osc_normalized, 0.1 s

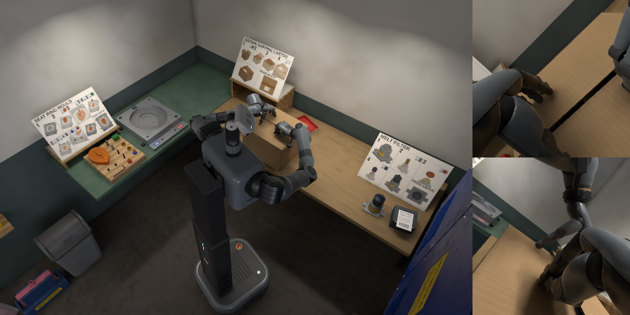R 544 265 222, -4 57 -82, -8 81 58, 0, tips 14 47 120, 24 51 125, 6 53 126, -13 51 120. L 568 388 231, 0 1 -100, -100 -8 0, 96, tips 17 13 122, 29 -106 123, 6 -107 124, -18 -107 121. Base. Camera -487 -825 1694, 37 55 -75, 82 -57 -2

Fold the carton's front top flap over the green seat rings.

[0.022, -0.092, 0.095, 0.000, 0.000, 0.000, 1.00, 0.000, 0.000, 0.000, 0.006, 0.000, 0.000, 0.000, 0.000, 0.000, 0.000, 0.000, 0.000, 0.002, 0.002, 0.126, 0.010, -0.036, 0.000, -1.00, 0.000, 0.000, 0.000, 0.000, 0.000, 0.000, 0.000, 0.000, 0.000, 0.000, 0.000, 0.000, 0.000, 0.000, 0.000]
